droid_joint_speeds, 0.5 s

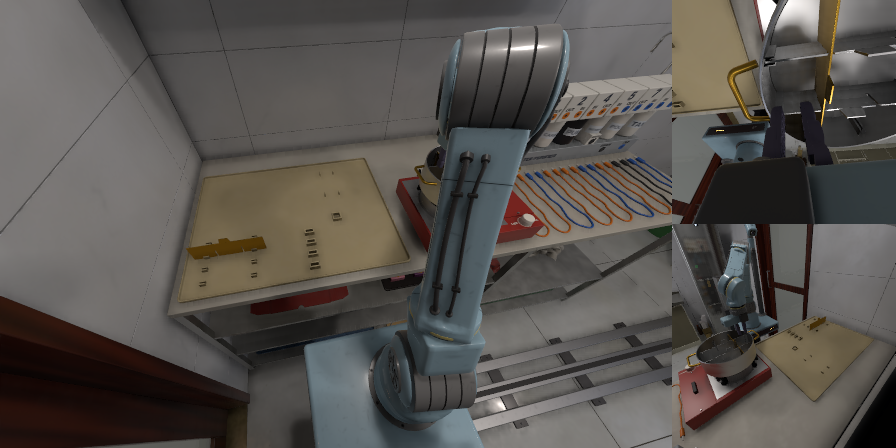R joints 8 22 -26 96 -10 75 -63, 495 -226 240, 2 -1 -100, 9 -100 1, 17. Torso joints 465. Base. Head -12 51. Camera 15 169 647, 62 -13 -77, -21 -98 0

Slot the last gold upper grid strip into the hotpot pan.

[-0.37, -0.23, 0.19, 0.29, -0.12, -0.13, 0.14, 0.76, 0.000, 0.000, 0.000, 0.000, 0.00, 0.00]
